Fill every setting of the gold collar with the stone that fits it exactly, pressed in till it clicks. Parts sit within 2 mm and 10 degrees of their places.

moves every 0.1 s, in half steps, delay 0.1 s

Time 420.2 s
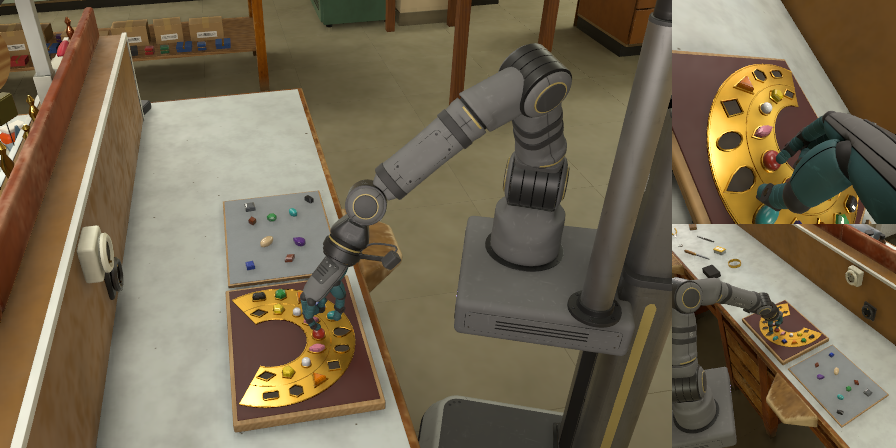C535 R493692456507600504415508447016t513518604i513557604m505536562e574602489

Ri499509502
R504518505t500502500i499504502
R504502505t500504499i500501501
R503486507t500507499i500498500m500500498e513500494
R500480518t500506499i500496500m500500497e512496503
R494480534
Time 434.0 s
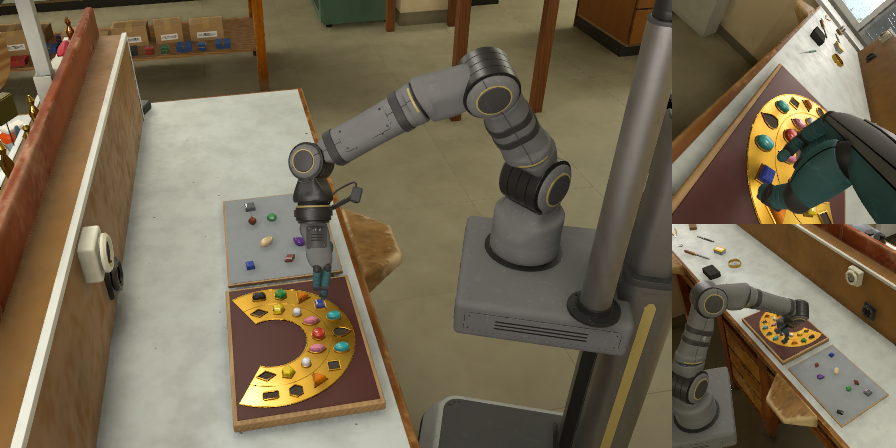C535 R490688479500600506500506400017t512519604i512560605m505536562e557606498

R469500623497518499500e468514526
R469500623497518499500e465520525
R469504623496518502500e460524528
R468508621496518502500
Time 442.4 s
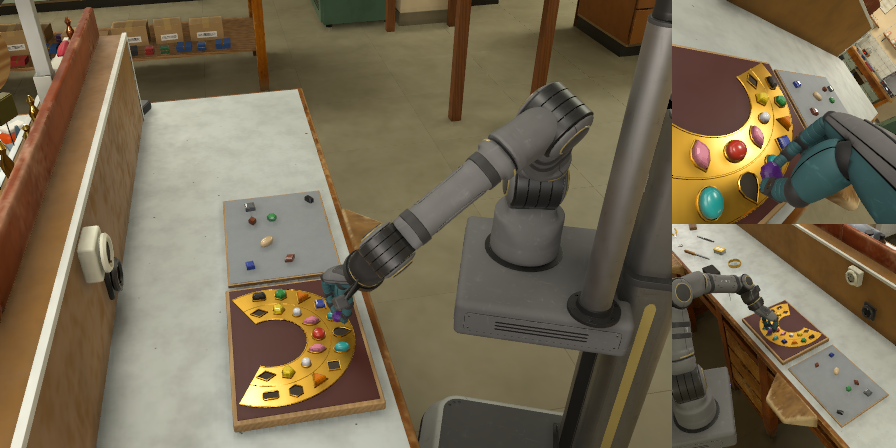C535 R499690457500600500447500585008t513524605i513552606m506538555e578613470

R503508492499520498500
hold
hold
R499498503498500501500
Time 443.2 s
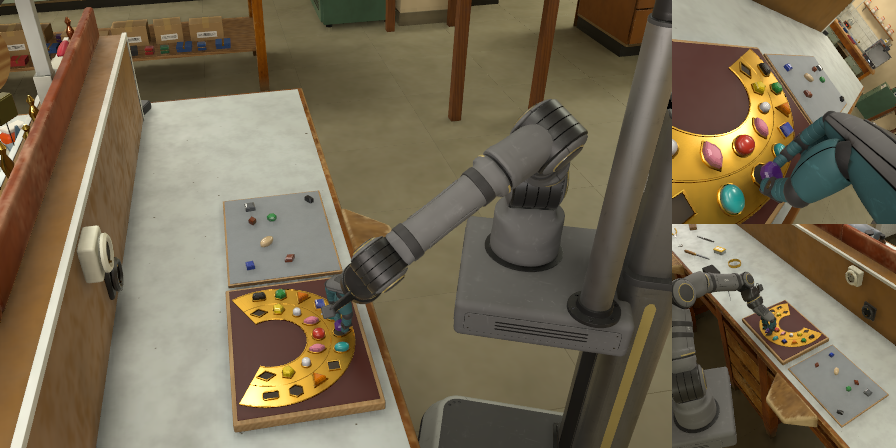C535 R499692455500600500457500590008t513524605i513552606m506538555e576615469

R496512506
R497512504
R499512503
R499512503
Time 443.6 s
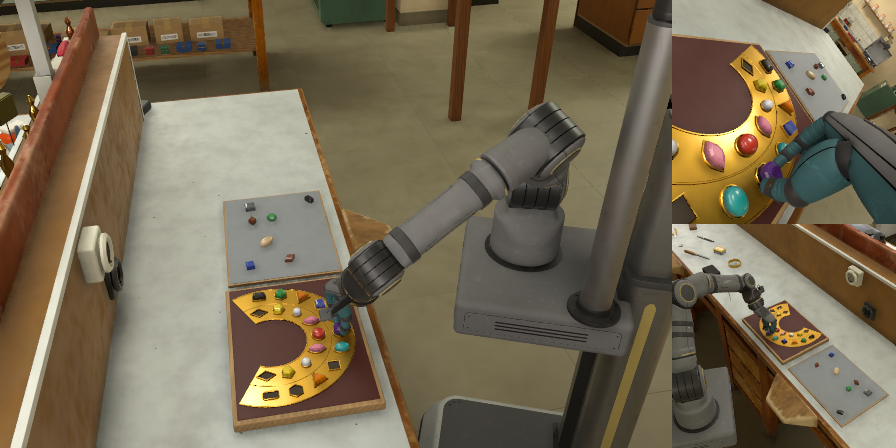C535 R499694455501600499458501591008t513524605i513552606m506538555e575616468

hold
hold
hold
Rt501505499i500496499
R499498503t500502500i500499500
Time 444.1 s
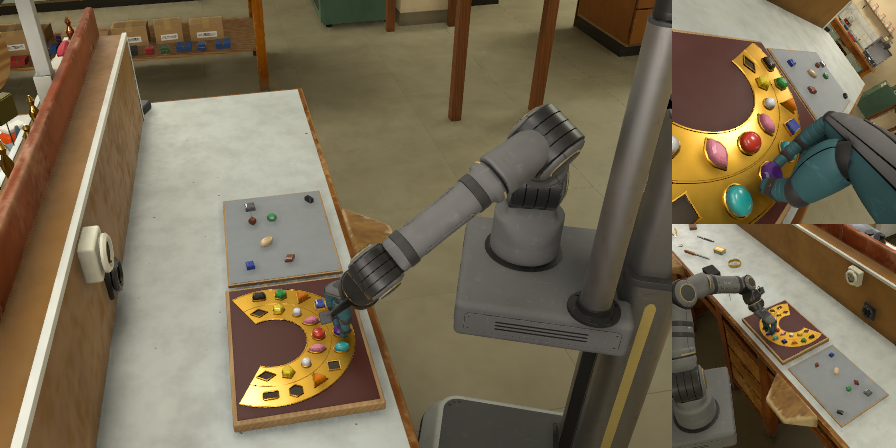C535 R499695456501600499458501591008t513524605i513552606m506538555e575616468

R501496502t500499500i500501500
R500496500t500499500i500501500
R500494500t500498500i500502500
R500492500499500498500t500497500i500502500
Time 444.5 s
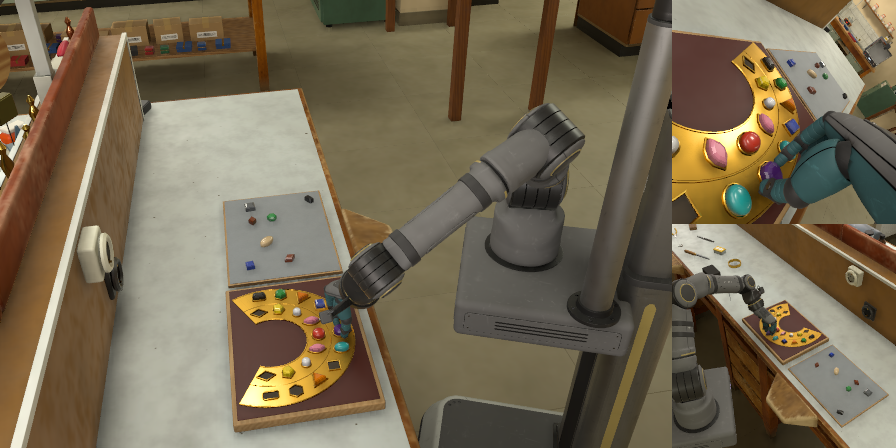C535 R499694455501600499458501591010t513523605i513554606m506538555e575616468

R499482503495500498500t500494500i500507500m500500501
R501472502489500496500t500497500i500506500m500500502
R512476488487500495500i500504500m500501503
R522486476487500495500i500501499m500499505
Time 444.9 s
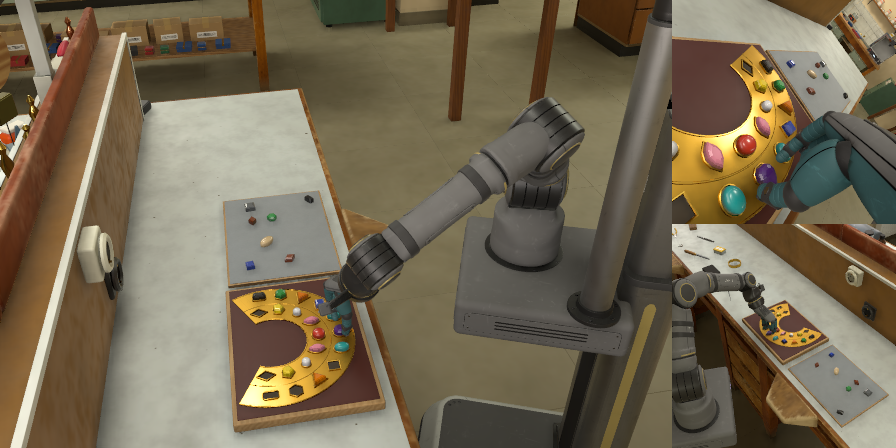C535 R499691455502600495458506591018t513519605i513560606m506538557e575613470

R522496476491500495500
Rm500499504
hold
hold
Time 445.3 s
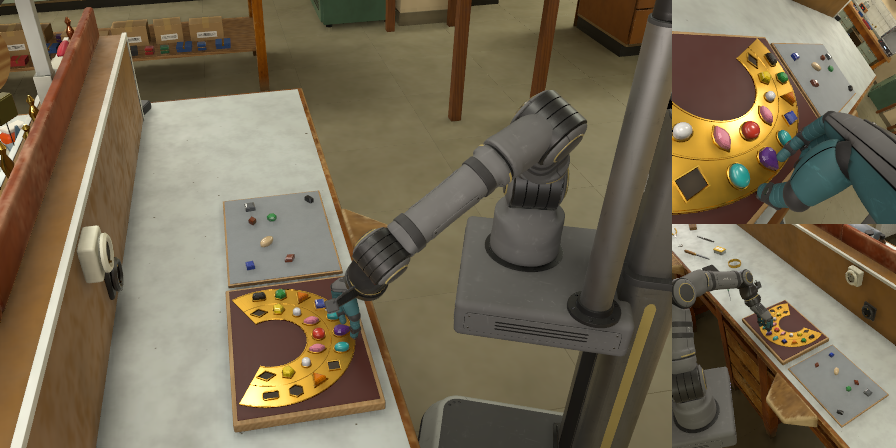C535 R502690451504599491458510590017t513519605i513560605m506537562e576613471

hold
Ri500499500
hold
R497500504
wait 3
R498502501
R497508499
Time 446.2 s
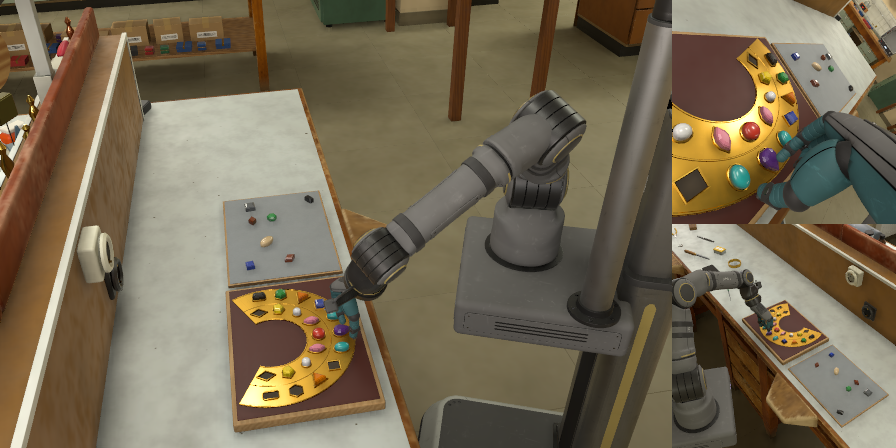C535 R502691451504599491458510590017t513519605i513559605m506537562e576613471

R497514499
R498516501
R501514502
R501518502i500501501
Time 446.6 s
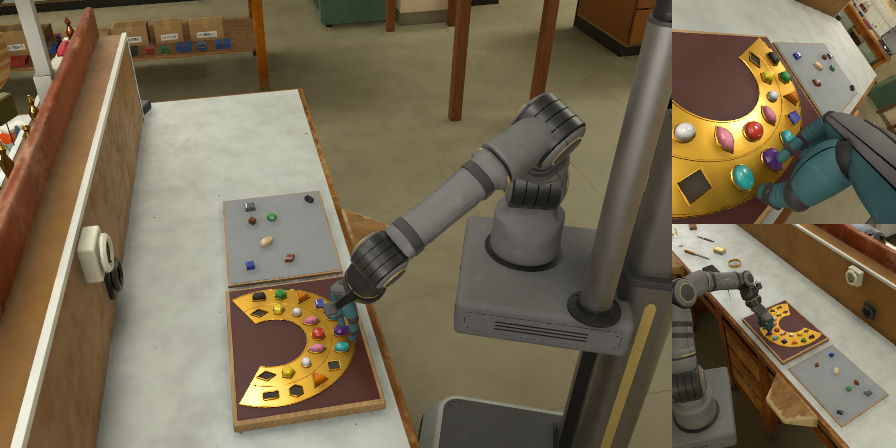C535 R502692451504600491458510590016t513519605i513558604m506537562e576613470

R501520502
R501520502i500502501
R502522499i500504502
Ri499505502
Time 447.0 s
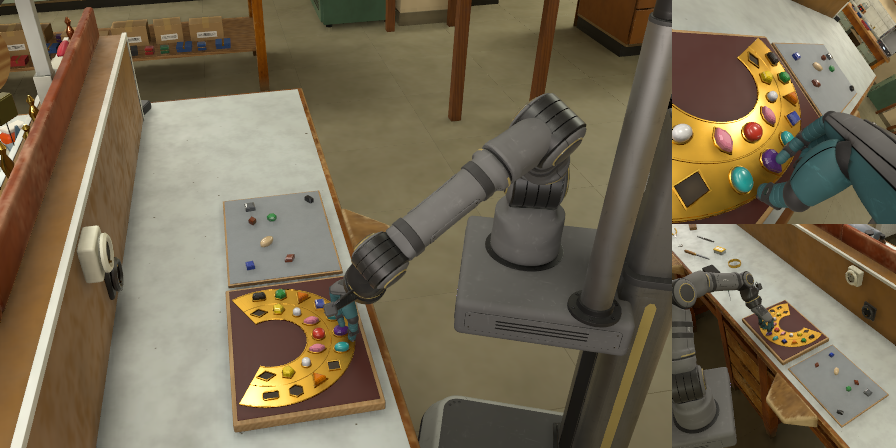C535 R501692452503600492458509591015t513519605i513556604m506537562e576614470

Ri499506502
Ri499507502
Ri499508502
R503518496t500499500i499510502
R502502499i500511502
R501484502i500511502
R498480514496498497500i499511501
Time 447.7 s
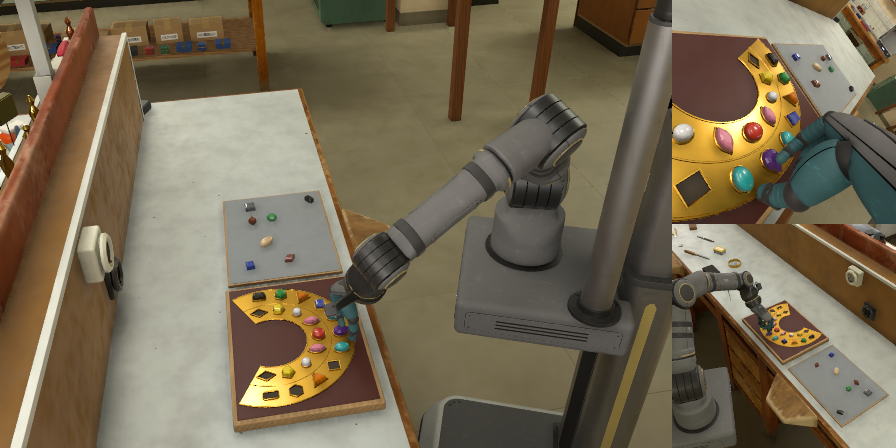C535 R502692451503600492458509590017t513518605i513559606m506537562e576613471

R494480534497496499500i499506500
R491486557500494500500i500497499
R488492578503492501500i500494499
R483494601503492501500
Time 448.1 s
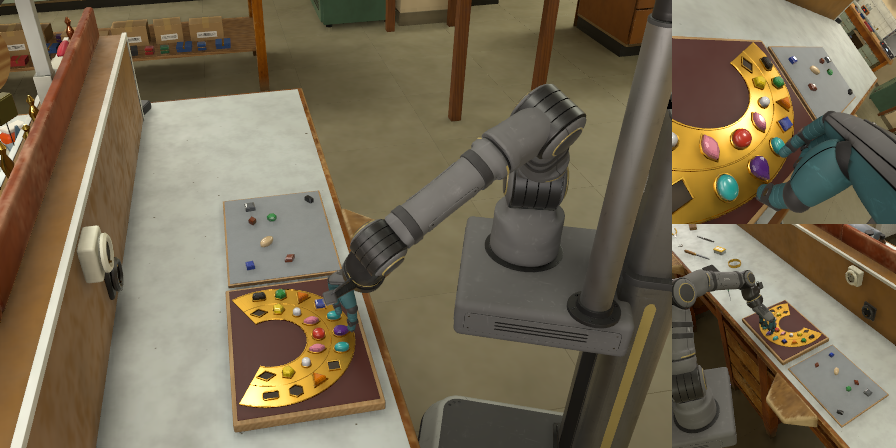C535 R501689457504600491456510589020t513518605i512565606m506537562e577609475

R480496618503492501500i500497500
R477498626503492501500
R476500628504490503500
R478500627504490503500
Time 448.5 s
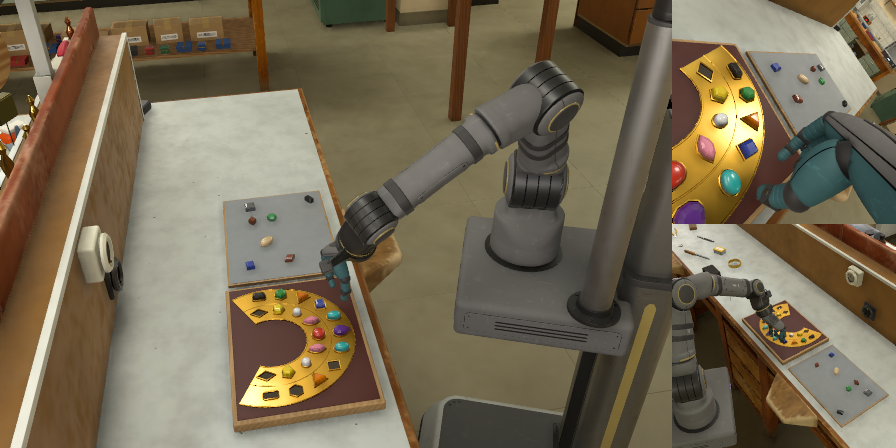C535 R498688475504600493452508587019t513518605i512562606m506537562e577605482

R479500629504492503500
R479500629503492501500
R477500630503492501500
R476500628503492501500
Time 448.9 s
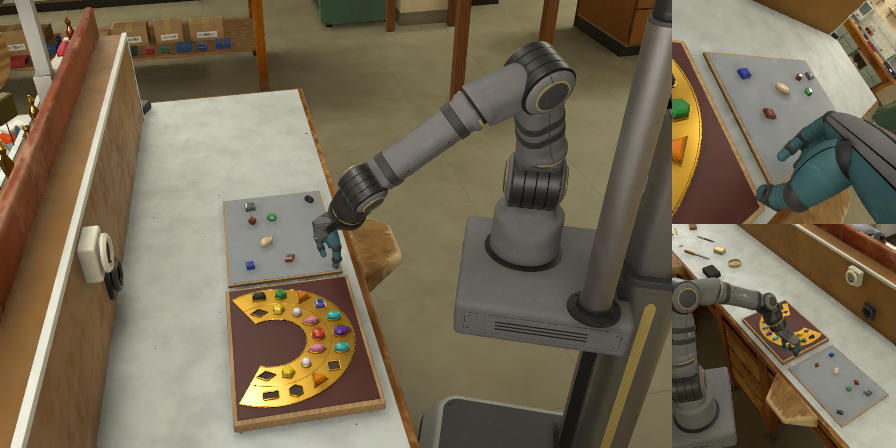C535 R493689500503600495447506584019t513518605i512561606m506537562e575600492

R479500629504492503500
R479500629504492503500
R479498629504492503500
R478498627504492503500
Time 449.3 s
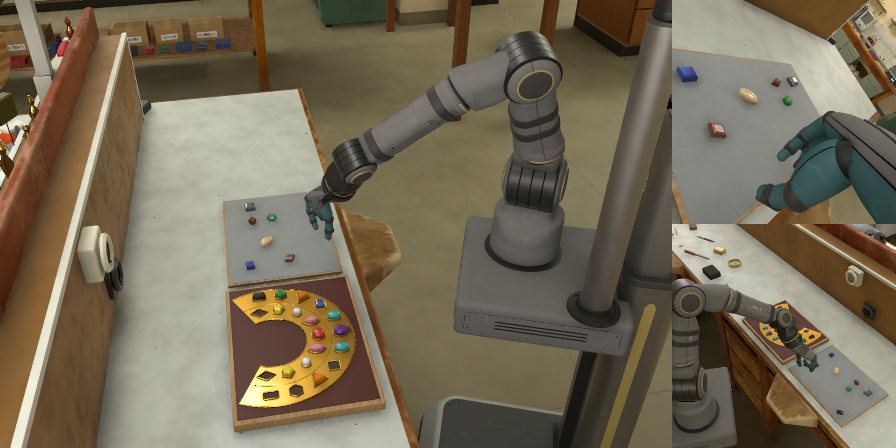C535 R489689522502600496442504582019t513518605i512561606m506537562e571599498

R476500628504490503500
R476504628504492503500
R478508627504492503500
R479512616502492504500
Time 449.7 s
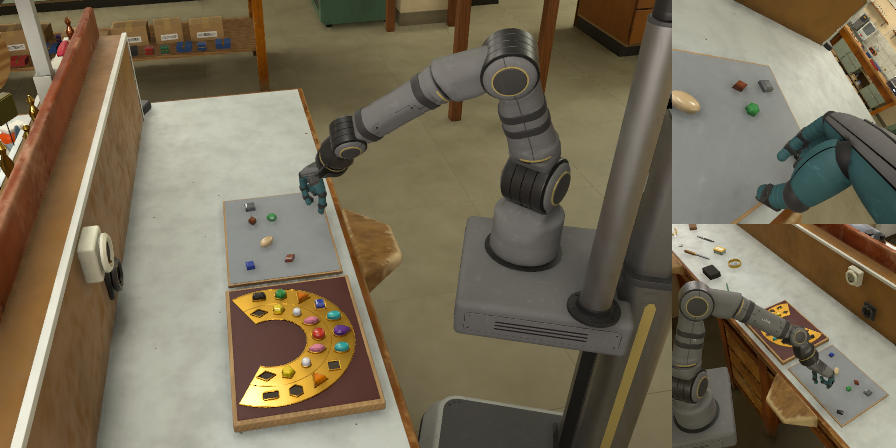C535 R485689545502600498438502578019t513518605i512561606m506537562e564601503

R483518601502492504500
R486520575502492504500
R492522550503494501500
R497516526503496501500
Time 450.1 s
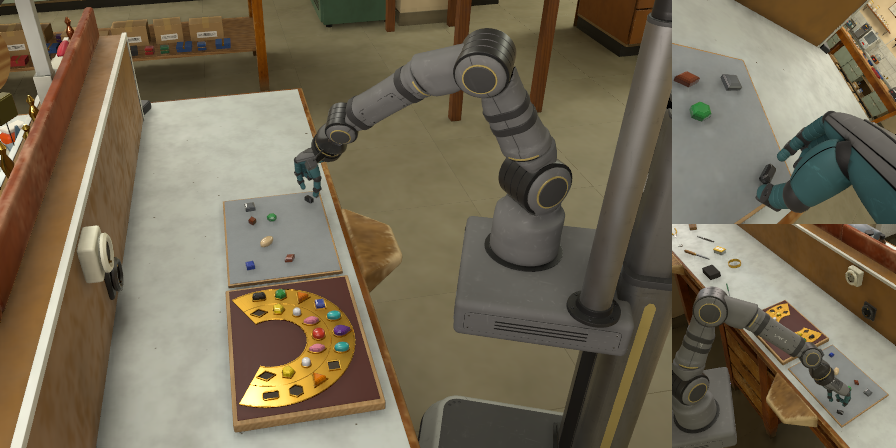C535 R482692561500600499434501575019t513518605i512561606m506537562e558603510

R499508512
hold
hold
hold
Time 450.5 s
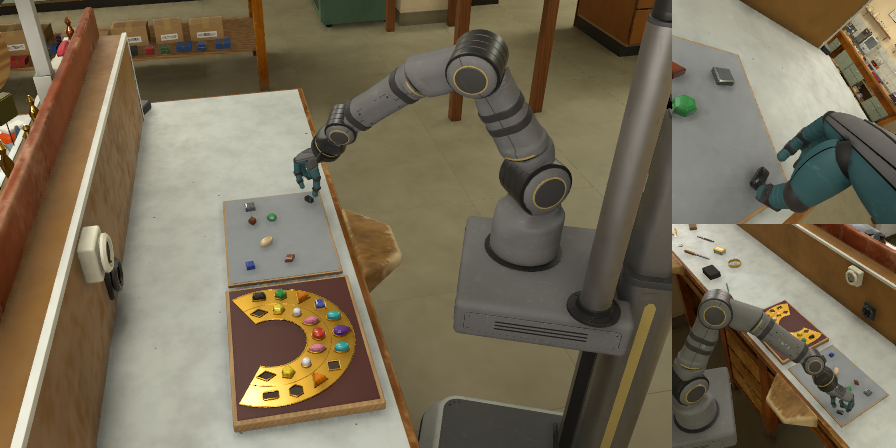C535 R482694563500600500433500575019t513518605i512561606m506537562e557604511

hold
hold
R500500500
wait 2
R500508500
R502518499
R502524499
R501526502500498500500
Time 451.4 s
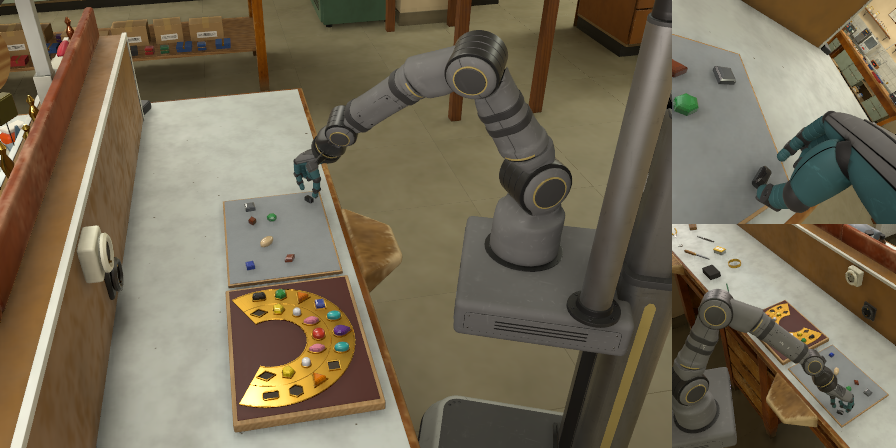C535 R482695563500600500433500575019t513518605i512561606m506537562e556604510

R501520502
R501516502
hold
hold
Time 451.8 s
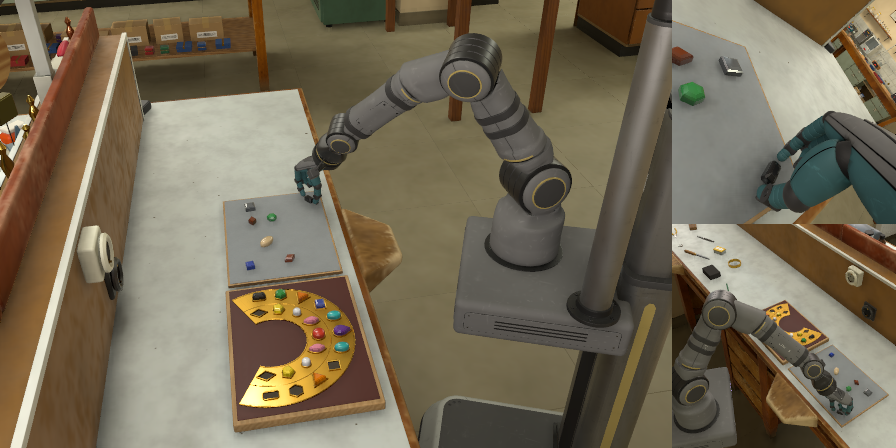C535 R482699563500600500433500574019t513518605i512561606m506537562e554605511

hold
Rt500503500i500495500
Rt500506500i500493500
Ri500492500
Rt500506500i501492500
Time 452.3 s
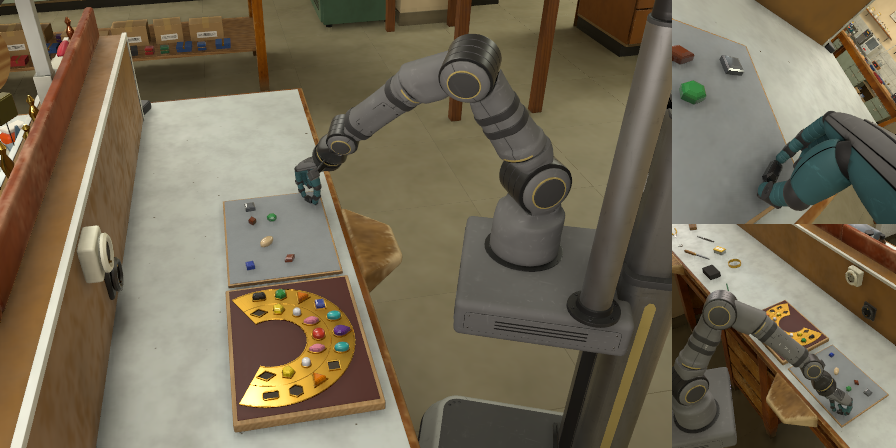C535 R482699563500600500433499574012t513522605i512556606m506537562e554605511

Rt500505499i501492499
R500502500t500502499i501494498
Rt500506498i501491497m500500498
Rt500507498m500500497
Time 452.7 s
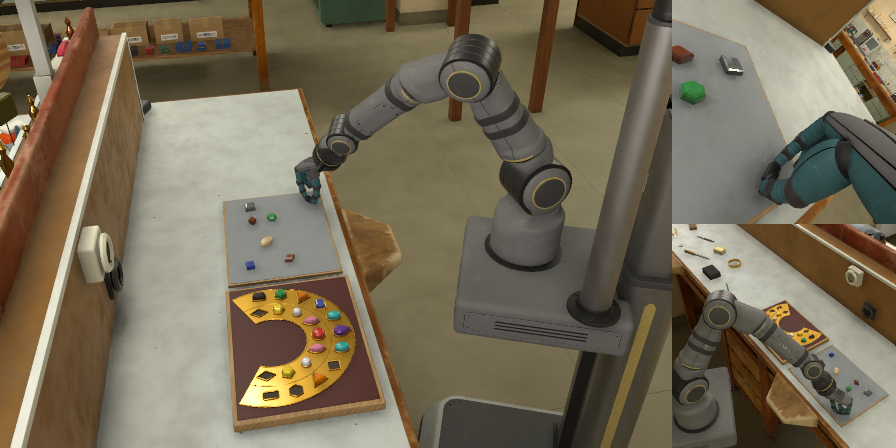C535 R482699563500600501433499574010t513522605i513553606m506537562e554605511

Rt501507498
Rm500500497
hold
hold
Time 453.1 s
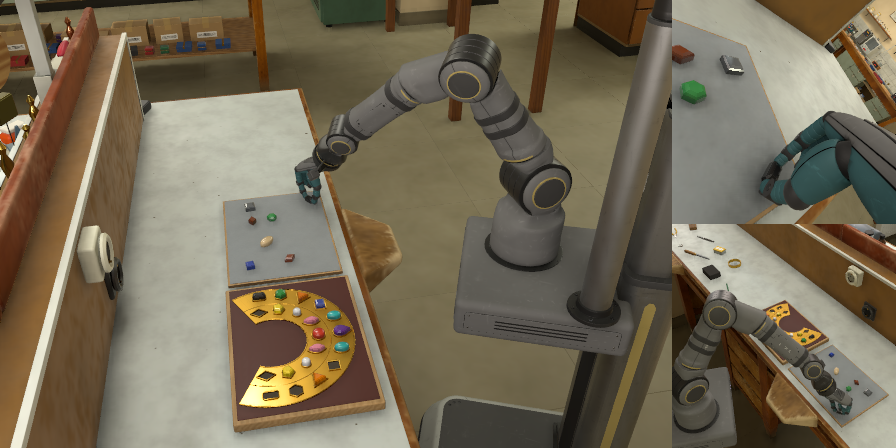C535 R482699563500600500433500574010t513523604i513553606m506537558e554605511

R500482500m500500497
R499464498
R499454487498496501500
R497458470498490501500
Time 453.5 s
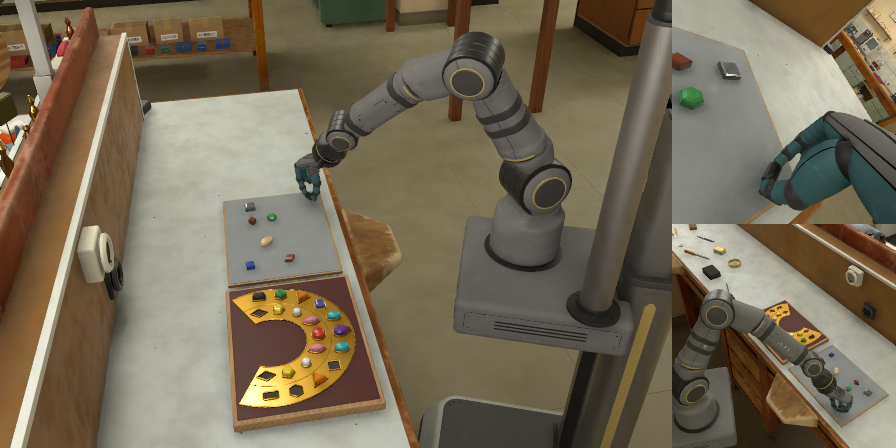C535 R482694562500600500432500574010t513523604i513553606m506537556e557603511

R496464444500482500500
R496470420500478500500
R493478395500476500500
R493490380499476498500
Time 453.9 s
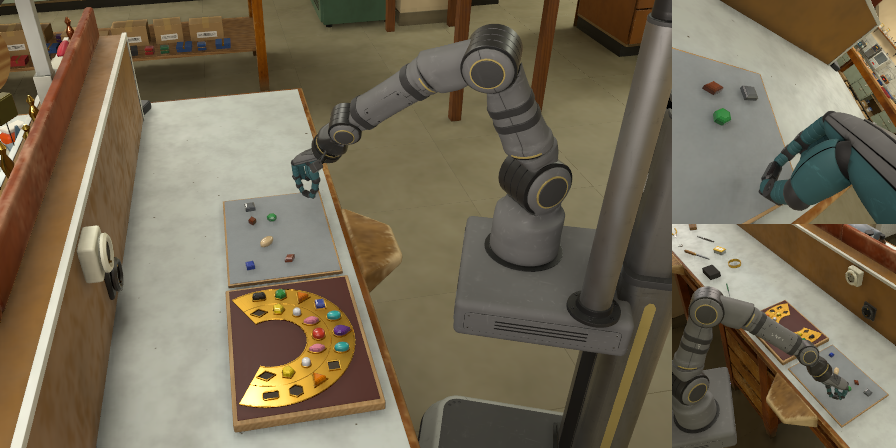C535 R481689550499600500424499565010t513523604i513553606m506537556e564600509

R490496370499474498500
R491500367499474498500
R491500367500474500500
R491500367500476500500
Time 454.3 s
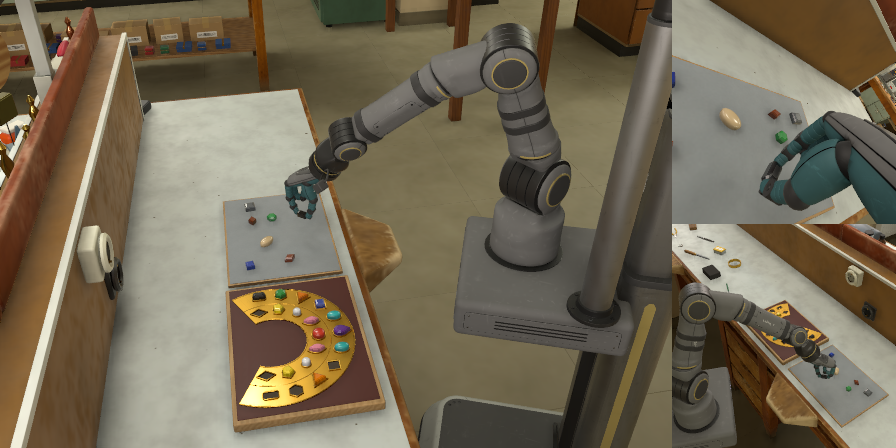C535 R480688527500600500415500552010t513523604i513553606m506537556e568599504

R490500366498476501500
R491500367498476501500
R491500367498474501500
R491498367500474500500
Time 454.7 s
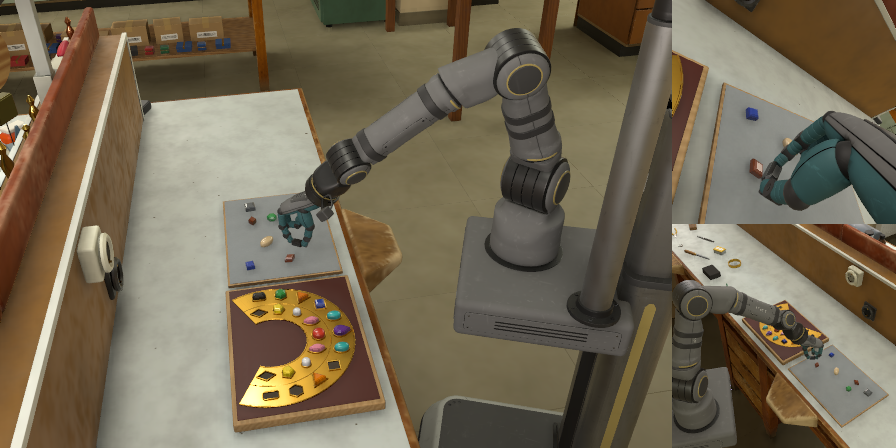C535 R478689503500600500408499539010t513523604i513553606m506537556e570600499

R491498367499474498500
R491500367499476498500
R489500368498476501500
R489500368498476501500
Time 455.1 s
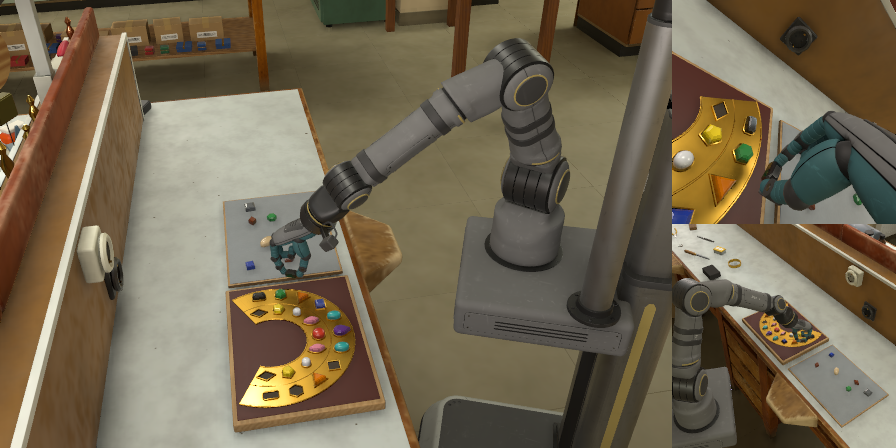C535 R477688482500600501404500527010t513523604i513553606m506537556e569601494

R489500368498474501500
R491500367500474500500
R491498367500474500500
R491498367498474501500e483536453
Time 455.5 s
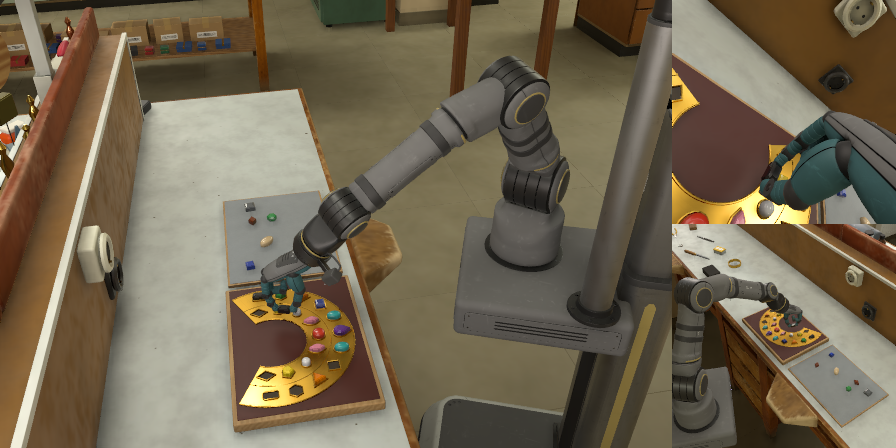C535 R475689455500600501400500510010t513523604i513553606m506537556e565607485

R490502370498474501500
R491504372498474501500
R492508383498476501500
R493510400498476501500
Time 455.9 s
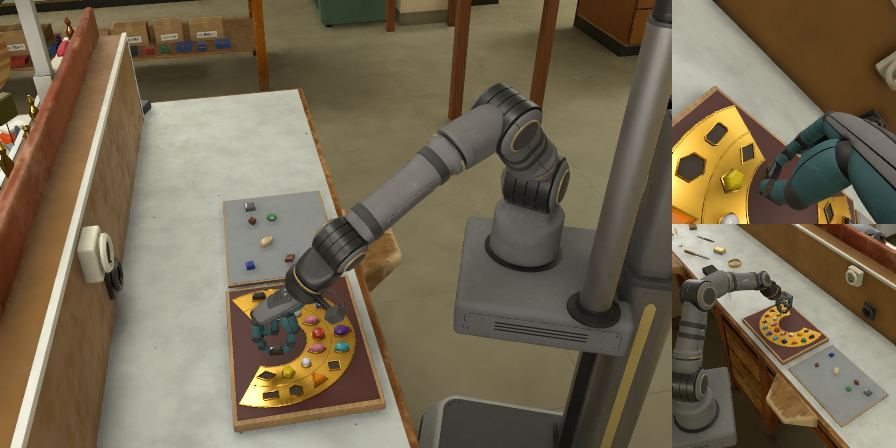C535 R473689432500600501400500494010t513523604i513553606m506537556e561615477

R494512426498478501500
R495510452498482501500
R498508477
R498502492
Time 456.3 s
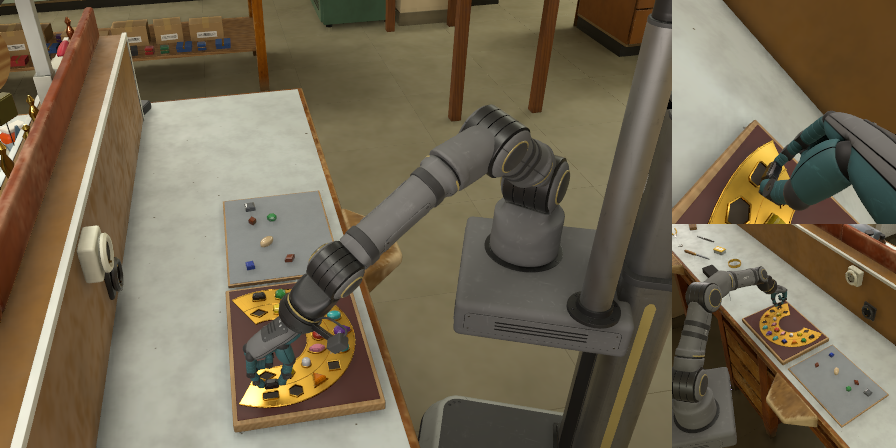C535 R473691422500600500401500483010t513523604i513553606m506537556e558620474

hold
hold
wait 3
R500498504500498500500
hold
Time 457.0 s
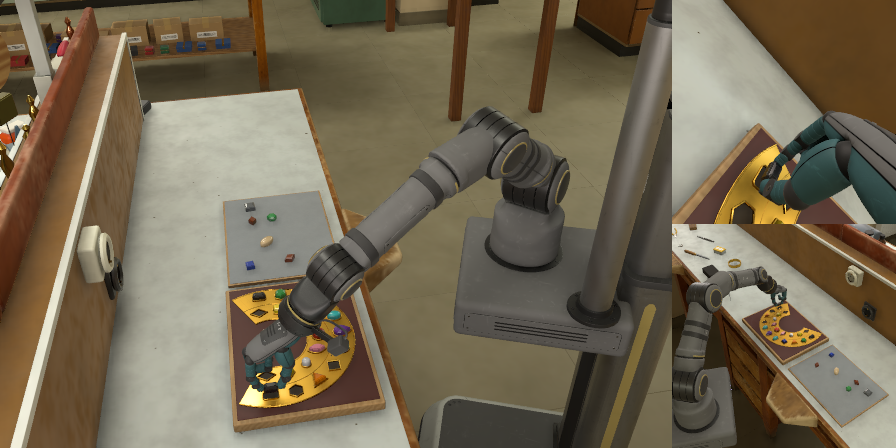C535 R473691421500600500401500483010t513523604i513553606m506537556e557620474

hold
hold
R498504501502502499500
R496510502
R496514502
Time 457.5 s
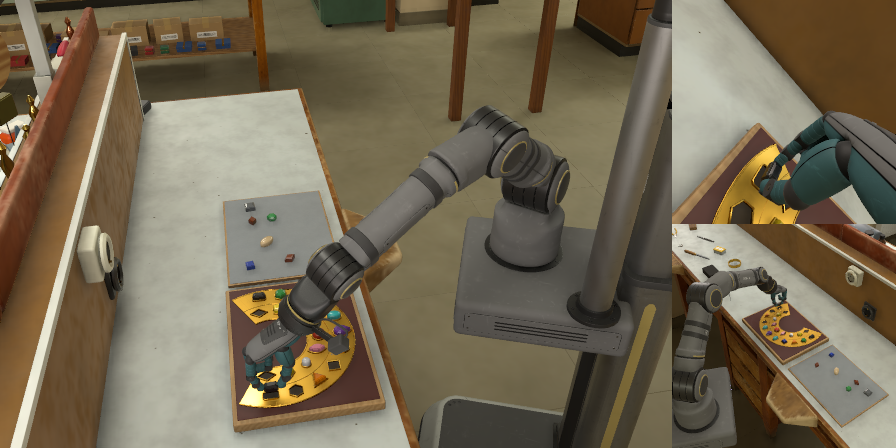C535 R472692421500600500402500483010t513523604i513553606m506537556e557620474

R499514503
R499512503
R501512502
hold
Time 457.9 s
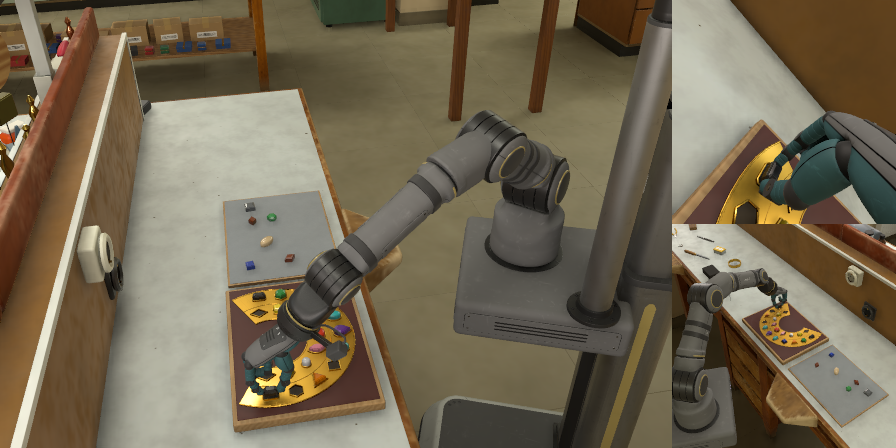C535 R472694422500600501401500483010t513523604i513553606m506537556e557621473

hold
hold
Rt501505499i500495499
R499498503t500502500i500498500
